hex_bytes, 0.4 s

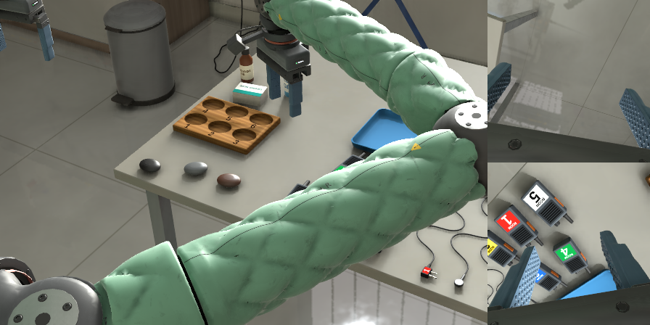R 22 798 1254, 0 100 0, -48 0 88, 62. L -487 752 1428, 0 100 0, -90 0 44, 110. Camera 1015, -4 60 80, 100 7 0

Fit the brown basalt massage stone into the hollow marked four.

A109FA9A48027EFBAB6FE7FD806804800800800000
